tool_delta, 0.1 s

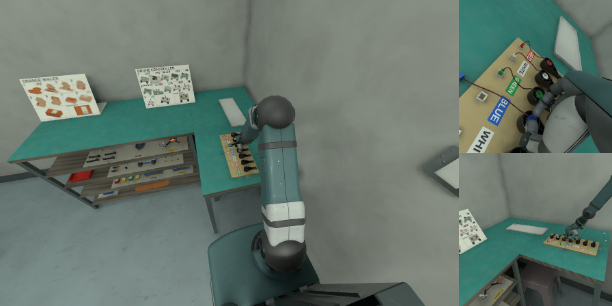R 63 720 655, 0 100 -5, -10 5 99, 3, tips 18 33 106, 18 58 108, 6 45 64. Base. Head -14 49. Camera 746, 0 75 66, 100 0 0

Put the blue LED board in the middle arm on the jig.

R500500500500500500502t500498500i500502500m500500500 B500500500
